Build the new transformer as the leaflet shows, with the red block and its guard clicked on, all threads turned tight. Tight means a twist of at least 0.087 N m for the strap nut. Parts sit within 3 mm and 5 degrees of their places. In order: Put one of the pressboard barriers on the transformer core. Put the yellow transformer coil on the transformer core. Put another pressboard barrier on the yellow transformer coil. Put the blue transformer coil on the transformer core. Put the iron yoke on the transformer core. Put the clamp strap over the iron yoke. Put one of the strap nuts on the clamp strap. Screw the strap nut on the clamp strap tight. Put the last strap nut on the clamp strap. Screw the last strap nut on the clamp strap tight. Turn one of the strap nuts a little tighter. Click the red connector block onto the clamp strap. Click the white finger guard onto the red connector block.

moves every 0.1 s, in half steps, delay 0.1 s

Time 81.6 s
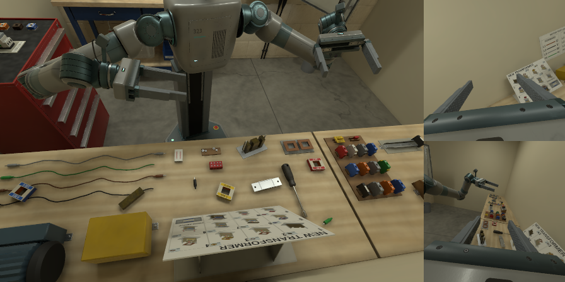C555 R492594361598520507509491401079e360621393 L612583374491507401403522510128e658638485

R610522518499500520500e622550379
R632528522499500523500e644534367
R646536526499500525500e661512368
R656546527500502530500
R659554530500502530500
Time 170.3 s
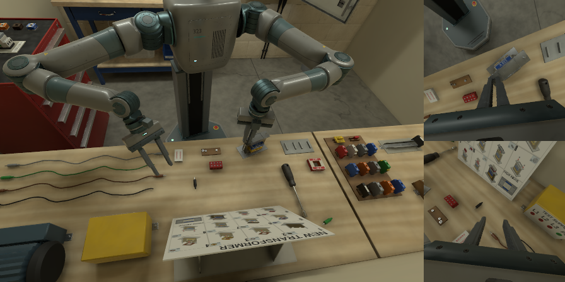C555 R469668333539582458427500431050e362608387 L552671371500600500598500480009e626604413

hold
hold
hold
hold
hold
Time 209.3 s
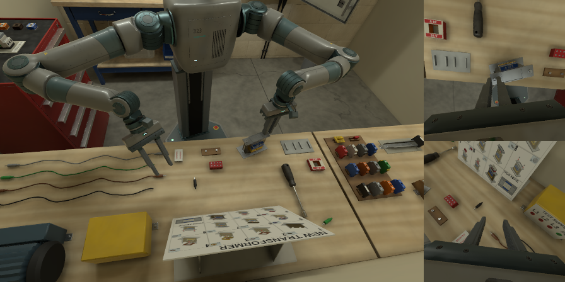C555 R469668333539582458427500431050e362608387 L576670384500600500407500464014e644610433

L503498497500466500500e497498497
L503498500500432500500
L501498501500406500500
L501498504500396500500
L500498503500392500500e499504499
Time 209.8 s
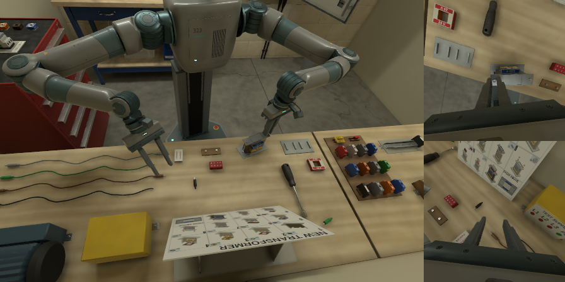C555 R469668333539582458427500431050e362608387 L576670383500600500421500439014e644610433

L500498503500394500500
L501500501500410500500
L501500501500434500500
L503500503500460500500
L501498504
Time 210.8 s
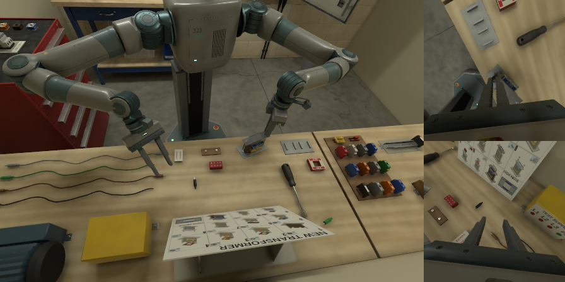C555 R469668333539582458427500431050e362608387 L576670383500600500484500401009e644611433

L500498503499506499500
L500500503499542499500
L500500503499586501500
L500500503499618501500
L500500503500634500500e504490502
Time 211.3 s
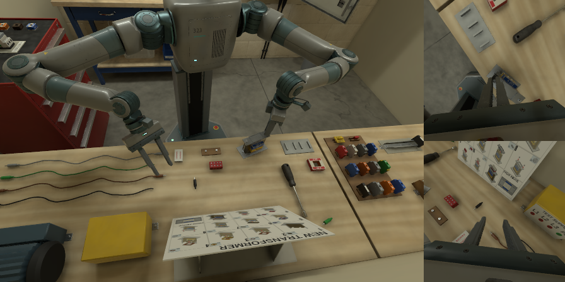C555 R469668333539582458427500431050e362608387 L576670383500600500466500406009e644611433

L500500503500638500500
L500500503500640500500
L500500503500640500500
L501498504500640500500
L501500504500640500500
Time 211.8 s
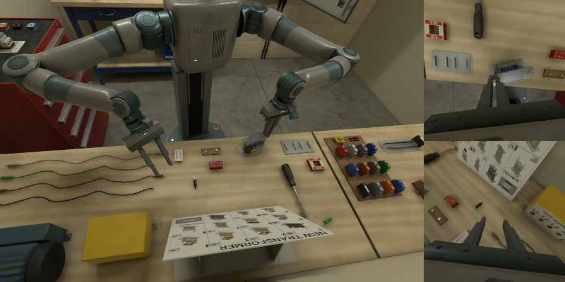C555 R469668333539582458427500431050e362608387 L576670383500600500404500473009e644609433

L501500504500638500500e500494500
L503500503500638500500
L503500503500638500500
L503500503500640500500
L503500503500640500500
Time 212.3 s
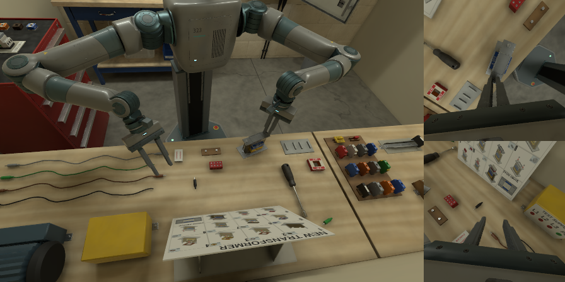C555 R469668333539582458427500431050e362608387 L576670383500600500424500565009e644608433

L503500503500640500500
L503500503500640500500e497490497
L503500503500640500500
L503500503500640500500
L503500503500638500500
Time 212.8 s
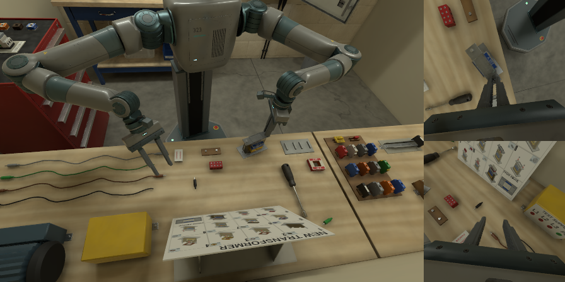C555 R469668333539582458427500431050e362607387 L576670383500600500511500599009e645607433

L503500503499638499500
L501500501499638499500
L501500501499640499500
L501498501500640500500
L501498501500640500500
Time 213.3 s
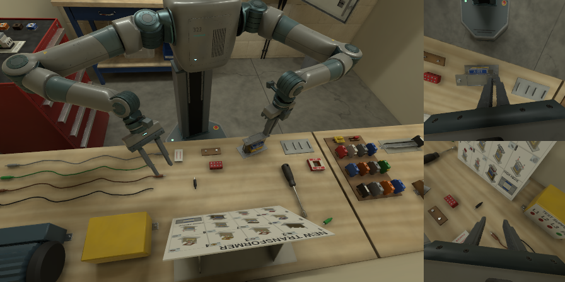C555 R469668333539582458427500431050e362607387 L576670383500600500588500547009e645606433

L501498501500640500500e501490499
L501498501499632499500
L501498501499596499500
L501498501499554499500
hold
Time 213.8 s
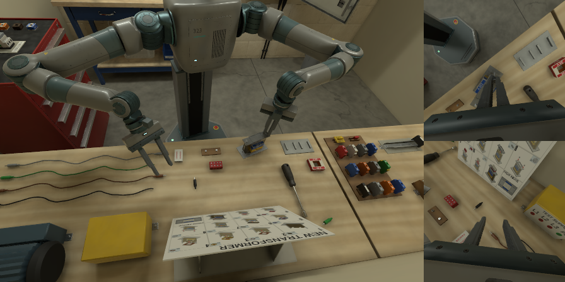C555 R469668333539582458427500431050e362608387 L576670383500600500591500458009e645605433

hold
hold
hold
L501498501500500500505
hold
hold
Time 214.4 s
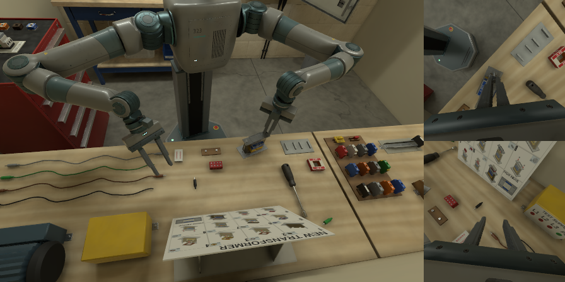C555 R469668333539582458427500431050e362608387 L576670383500600500586500450011e645605433

hold
L500500503499476501500
L500500503499432501500
L501500504500392500500
L503498503500368500500
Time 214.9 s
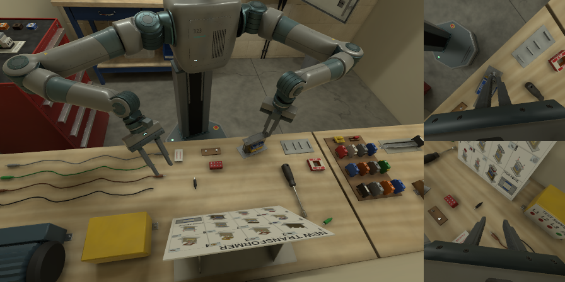C555 R469668333539582458427500431050e362608387 L576670383500600500592500460014e645605433

L501498501500358500500e497502497
L501498501500354500500
L500498503500354500500
L500498503500354500500
L500500503500356500500
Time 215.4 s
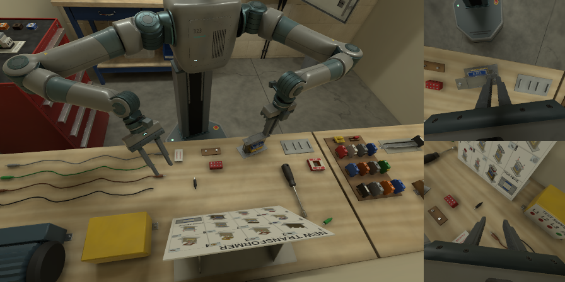C555 R469668333539582458427500431050e362608387 L576670383500600500585500553014e645606433

L500500503499356501500
L501500504499356501500e503502503
L501498504500354500500
L503498503501354501500
L501498501501354501500
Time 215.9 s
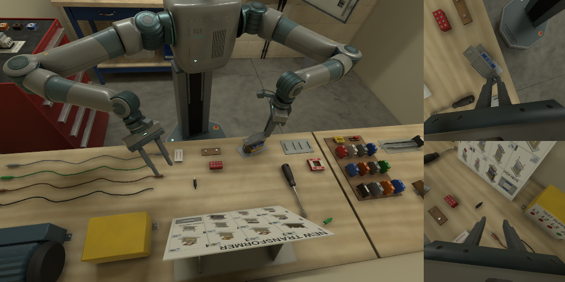C555 R469668333539582458427500431050e362609387 L576670383500600500500500600014e645607433

L501498501500354500500
L500500503500354500500
L500498503500356500500
L500498503500356500500
L501498501500356500500
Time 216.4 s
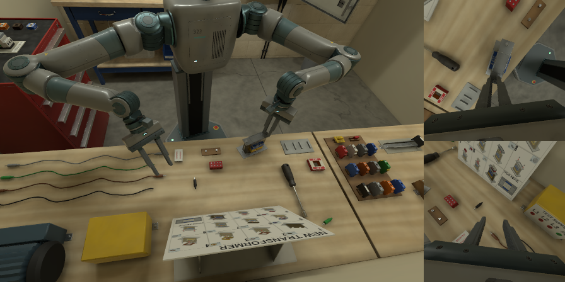C555 R469668333539582458427500431050e362609387 L576670383500600500415500552014e644609433

L503498503500354500500e497504500
L501500504500372500500
L501498504500402500500
L500500503500438500500
hold
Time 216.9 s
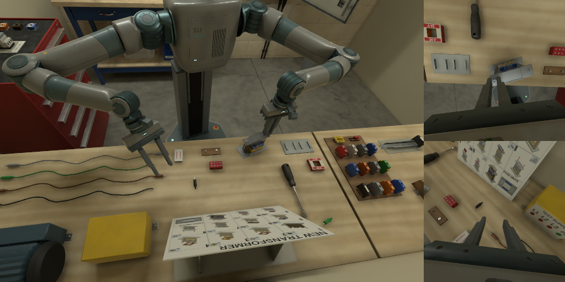C555 R469668333539582458427500431050e362608387 L576670383499600500407500463014e644610433

hold
hold
L503498503499500499493
hold
hold
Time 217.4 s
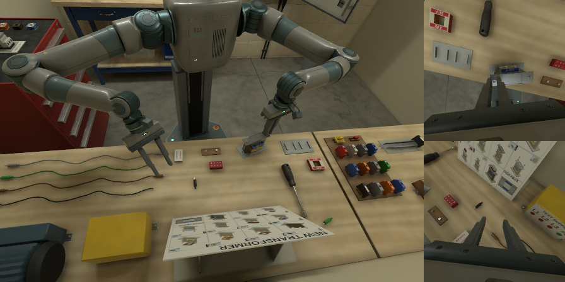C555 R469668333539582458427500431050e362608387 L576670383500600500413500450010e644610433

hold
L500498503500524500500
L500498503500568500500
L500498503500612500500
L501498504500636500500
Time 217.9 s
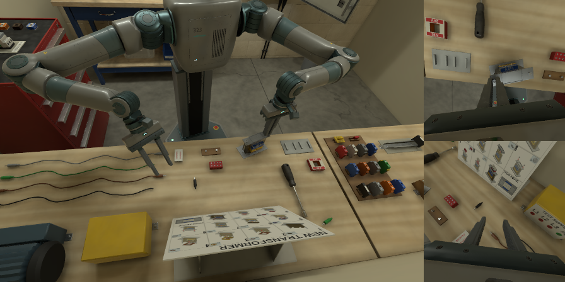C555 R469668333539582458427500431050e362608387 L576670383500600500405500469009e644610433

L501498504500646500500e504490502
L503498503500648500500
L503498503500650500500
L503498503500650500500
L503498503500650500500
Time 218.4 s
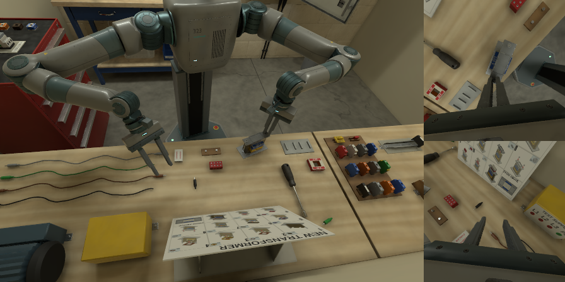C555 R469668333539582458427500431050e362608387 L576670383500600500423500564009e644608433

L503498503500650500500e499492499
L503498503500650500500
L503498503500650500500
L503498503499650499500
L503498503499648499500
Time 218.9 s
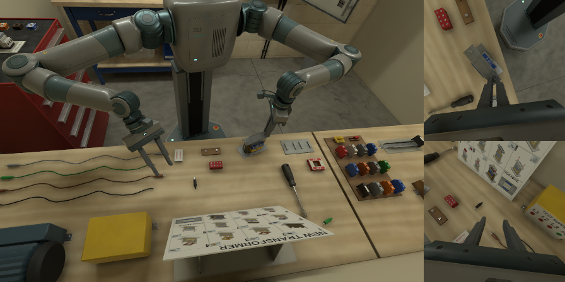C555 R469668333539582458427500431050e362607387 L576670383499600500518500598009e645607433

L503498503499648499500
L501498501500648500500e500488497
L501498501500650500500
L501498501500650500500
L501498501499650499500
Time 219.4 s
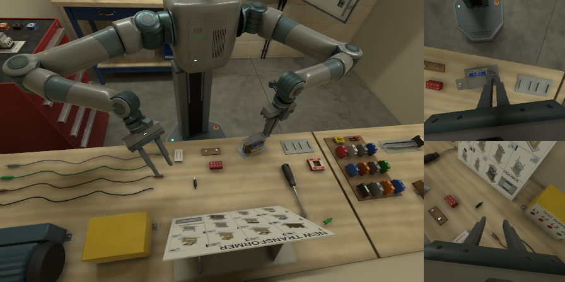C555 R469668333539582458427500431050e362608387 L576670383499600500594500534009e645606433

L501498501499650499500
L501498501499624499500
L501498501500580500500
hold
hold
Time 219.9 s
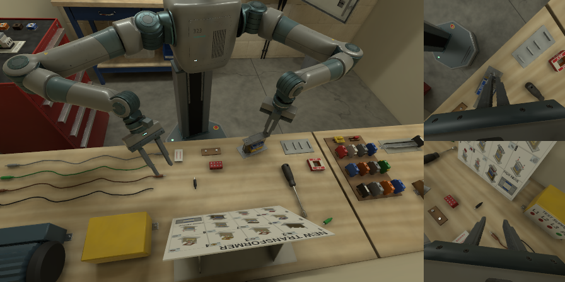C555 R469668333539582458427500431050e362608387 L576670383500600500588500452009e645605433

hold
hold
L501498501499500501505
hold
hold
hold
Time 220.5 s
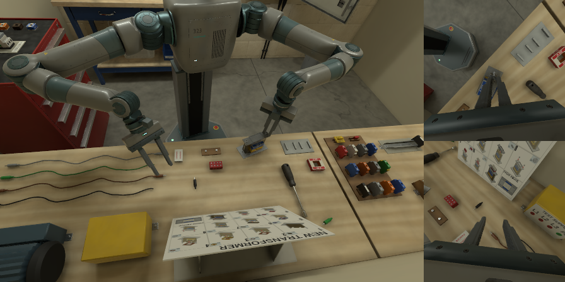C555 R469668333539582458427500431050e362608387 L576670383499600500587501450014e645605433

L500500503500494500500
L500500503500456500500
L500500503500412500500e497498497
L503498503500376500500
L503498503500360500500
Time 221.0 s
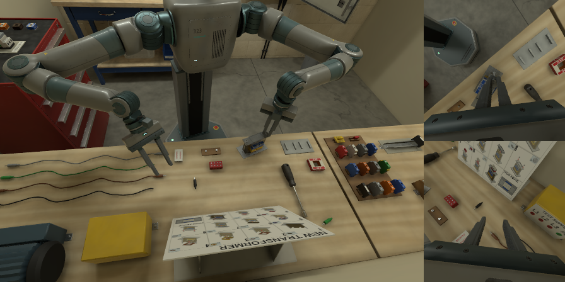C555 R469668333539582458427500431050e362608387 L576671383499600500594501467014e645606433

L501498504500356500500
L500498503500356500500
L500498503500356500500
L500498503501354501500e499504499
L500500503501354501500
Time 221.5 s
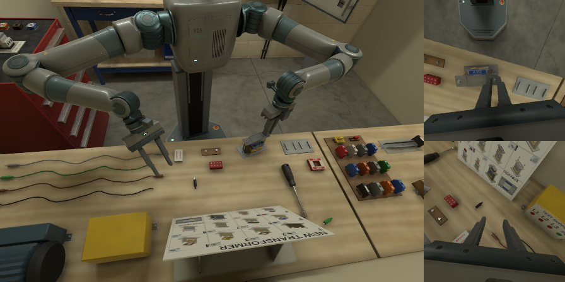C555 R469668333539582458427500431050e362608387 L576670383500600500579500561014e645606433

L501498501500354500500
L501498501500354500500
L501498501500356500500
L501500504500356500500
L501500504500356500500e501504501
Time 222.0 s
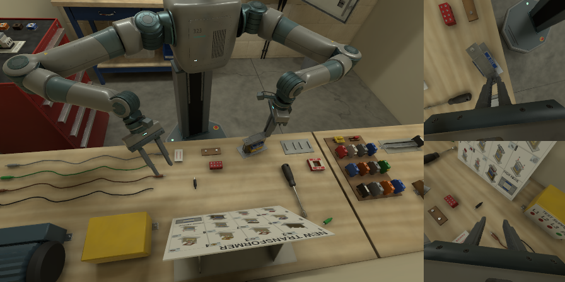C555 R469668333539582458427500431050e362608387 L576670383500600500490500599014e644608433

L500498503500354500500
L500498503500354500500
L501498501500354500500
L501498501500354500500
L501498501500354500500
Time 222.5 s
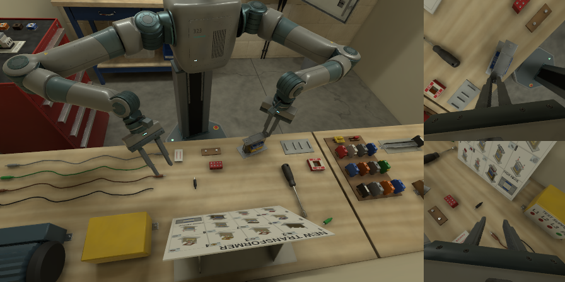C555 R469668333539582458427500431050e362608387 L576670383500600500410500544014e644609433

L501500504500360500500e501502501
L501500504500388500500
L501498504499420499500
L500498503500456500500
hold
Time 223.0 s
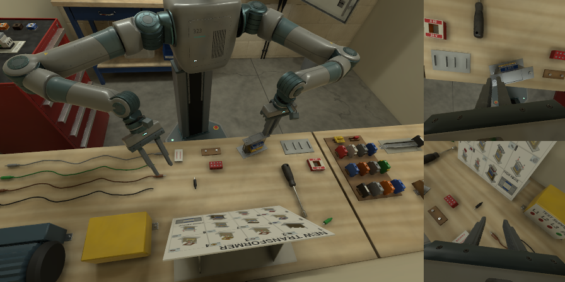C555 R469668333539582458427500431050e362608387 L576671383500600500409500459014e644609433

hold
L501498501500498500493
hold
hold
hold
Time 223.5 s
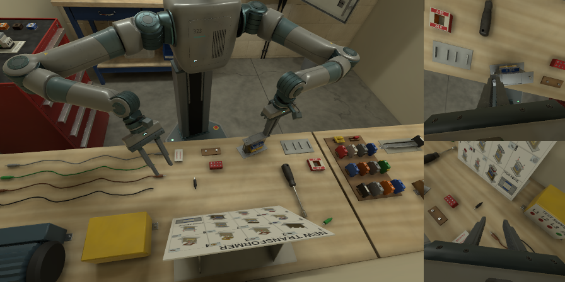C555 R469668333539582458427500431050e362608387 L576670383500600500413500450009e644610433

L501498501500508500500
L501498501500546500500
L501498501497592500500
L501498501497628500500
L503498503497642500500
L503498503500648500500
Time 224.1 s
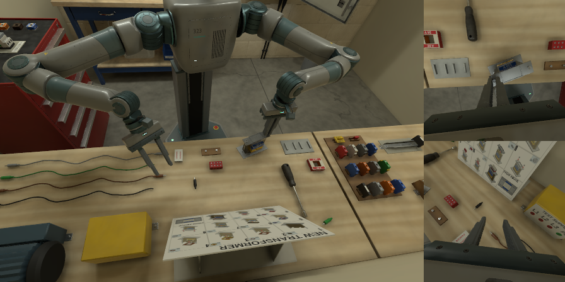C555 R469668333539582458427500431050e362608387 L576671383500600500401500487009e644609433

L503498503500648500500
L503498503500650500500e497492497
L501498501500650500500
L501498501500650500500
L501498501500650500500
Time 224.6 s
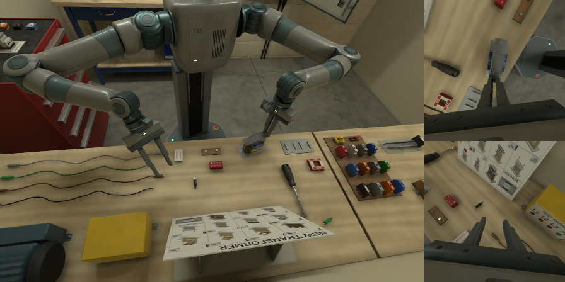C555 R469668333539582458427500431050e362608387 L576671383500600500439500579009e644608433

L501498501500650500500e503490500
L503498503499650501500
L503498503499648501500
L503498503499648499500
L501498501499650499500
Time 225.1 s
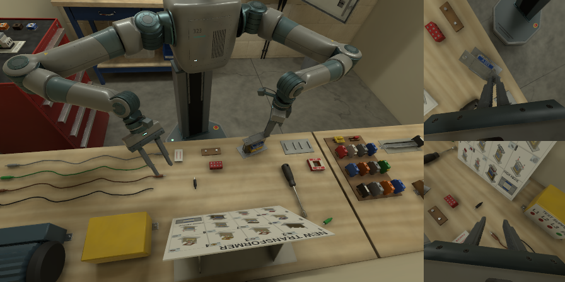C555 R469668333539582458427500431050e362608387 L576671383499600500538500593009e645607433

L501498501499650499500e501492499
L501498501500650500500
L501498501500650500500
L501498501499650499500
L501498501497642500500e501490501
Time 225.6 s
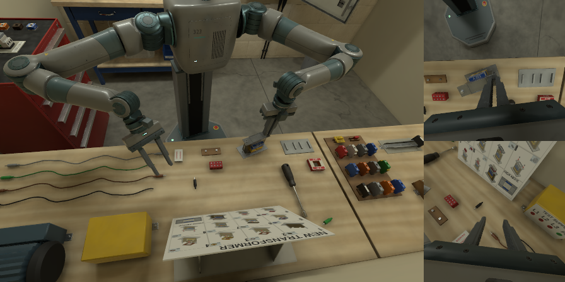C555 R469668333539582458427500431050e362609387 L576671383500600500599500514009e645606433

L501498501497602500500
L501498501500558500500
hold
hold
hold
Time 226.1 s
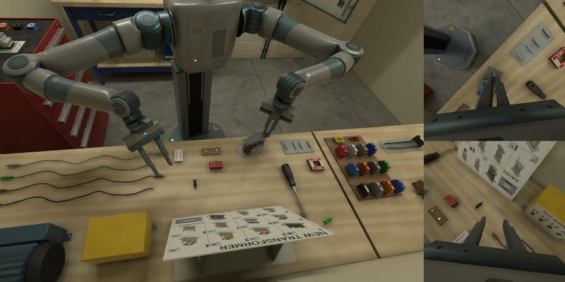C555 R469668333539582458427500431050e362608387 L576671383500600500587500450009e645604433

hold
L501498501499500501505
hold
hold
hold
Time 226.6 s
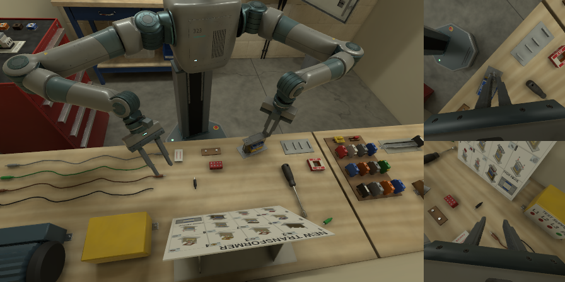C555 R469668333539582458427500431050e362608387 L576671383499600500586501449014e645604433

L501500504500474500500
L501500504500432500500
L500500503500390500500
L500498503500368500500
L500498503500358500500
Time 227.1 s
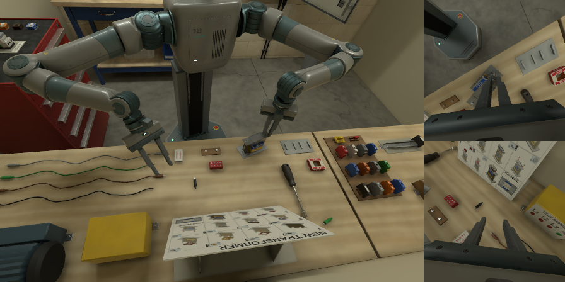C555 R469668333539582458427500431050e362608387 L576671383499600500599501485014e645605433

L501498501500356500500
L501498501500354500500e497504497
L500498503500354500500
L501498504501354501500
L501500504501356501500
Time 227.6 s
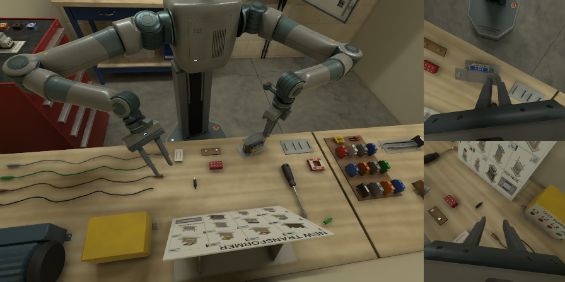C555 R469668333539582458427500431050e362608387 L576671383500600500565500576014e645606433

L503500503501356501500
L501498501500356500500e497502497
L500498503500354500500
L500498503500354500500
L500498503500354500500
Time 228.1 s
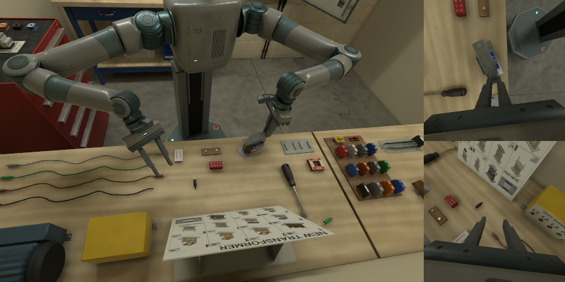C555 R469668333539582458427500431050e362608387 L576671383500600500470500595014e645608433

L503498503500354500500
L501498501500354500500
L500500503500356500500e500504500
L500500503500356500500
L500498503500356500500
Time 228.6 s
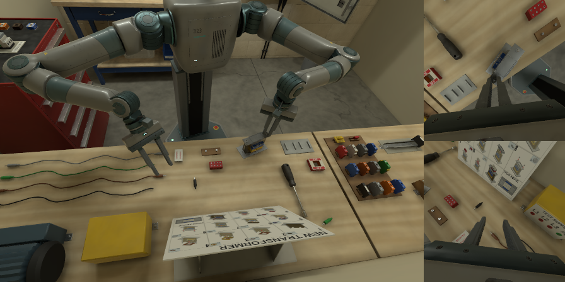C555 R469668333539582458427500431050e362608387 L576671383500600500403500524014e644609433

L501498501500372500500
L501498501500402500500
L503500503500438500500
L501498504500468500500
hold
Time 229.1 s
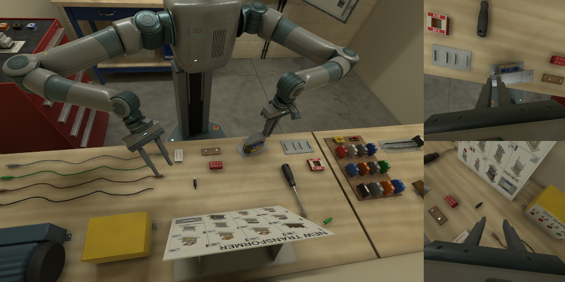C555 R469668333539582458427500431050e362608387 L576671383499600500412500453014e644610433

hold
L501498501499500499493
hold
hold
L501498501500500500500
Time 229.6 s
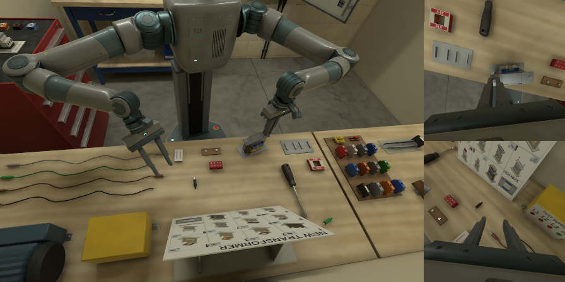C555 R469668333539582458427500431050e362608387 L576671383500600500413500450009e644610433

L501498501500524500500
L501500501500570500500
L501500501500612500500
L501500501500638500500e503490500
L501500501499646501500
L501500501499648501500
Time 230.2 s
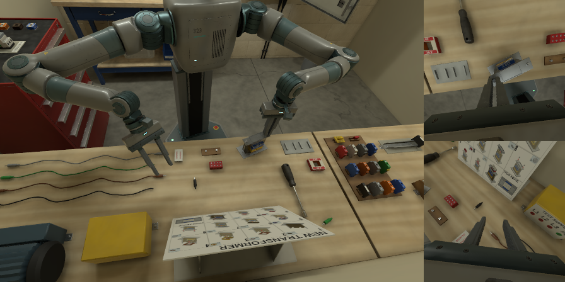C555 R469668333539582458427500431050e362608387 L576671383500600500400500497009e644610433

L501500501499648501500
L501500501500650500500
L501500501499650499500e499492499
L501500501499650499500
L501500501499650501500
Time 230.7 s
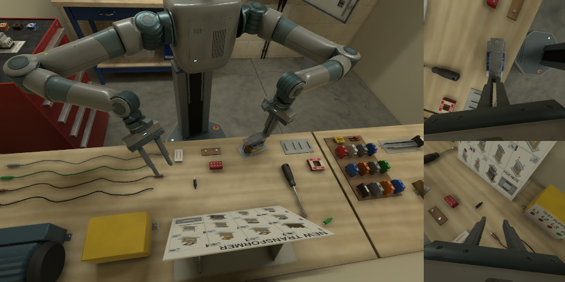C555 R469668333539582458427500431050e362608387 L576671383500600500447500585009e644608433

L501500501499650501500
L501500501500650500500
L501500501499650499500
L501500501499650499500
L501500501500648500500e501490499
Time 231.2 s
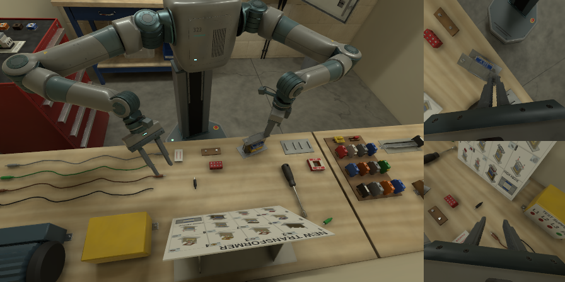C555 R469668333539582458427500431050e362607387 L576671383500600500547500588009e645607433

L501500501500648500500
L501500501500648500500
L501500501500650500500
L501500501499650501500
L501500501499626501500
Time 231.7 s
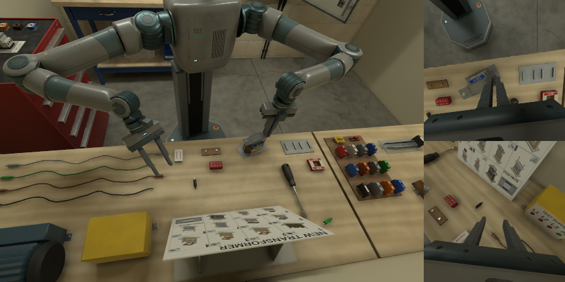C555 R469668333539582458427500431050e362608387 L576671383500600500600500504009e645606433

L501500501497580500500
L501498501499538499500
hold
hold
hold
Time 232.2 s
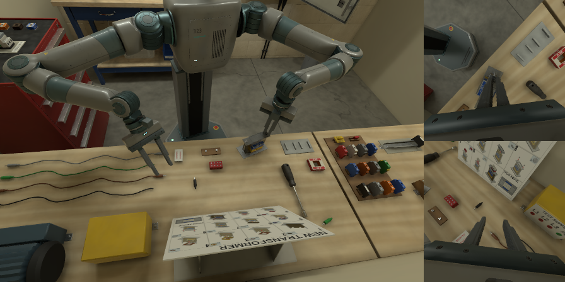C555 R469668333539582458427500431050e362608387 L576671383500600500586500450009e645606433

L501498501499500501505
hold
hold
L501500504500500500500
L501500504500492500500
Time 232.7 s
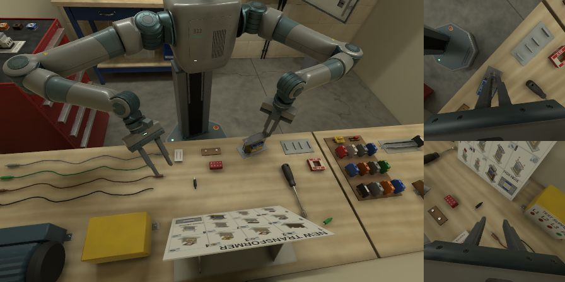C555 R469668333539582458427500431050e362608387 L576671383499600500586500450014e645606433

L501500504500454500500e499496499
L500498503500412500500
L500498503500376500500
L500498503500362500500
L500498503500356500500
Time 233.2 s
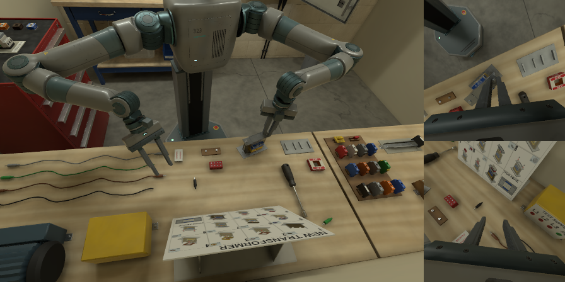C555 R469668333539582458427500431050e362608387 L576671383500600500600500495014e645605433

L501498501500356500500
L501500501500354500500e497506497
L501500501501354501500
L501500504500354500500
L501498504500356500500
